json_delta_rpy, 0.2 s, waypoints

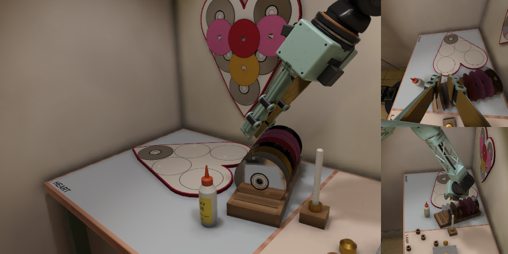R 744 17 184, -14 57 -81, 97 -7 -22, 20. Camera 192 -330 411, 67 67 -32, 69 -72 -6

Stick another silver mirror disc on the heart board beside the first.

{"arm": {"position": {"x": -7.7, "y": -63.8, "z": -10.2}, "rotation": {"roll": -3.3, "pitch": -7.5, "yaw": 15.8}}}
